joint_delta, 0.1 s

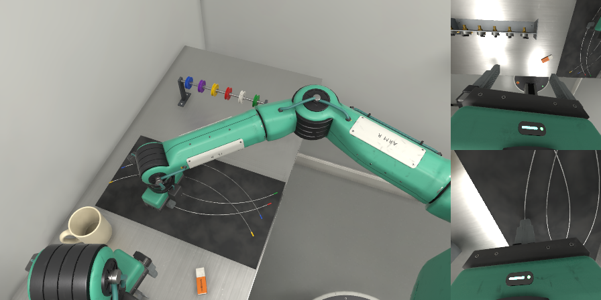R joints 92 13 -97 63 -85 84 -133, 723 -51 29, 0 1 -100, 4 -100 -1, 0. L joints 99 37 -69 95 -80 115 -119, 580 197 268, 0 0 -100, 0 -100 0, 110. Torso joints 553. Base. Camera 379 175 858, 30 -45 -84, -86 -50 -4

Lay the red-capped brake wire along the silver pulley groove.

R528482515486516531505500 B500500500
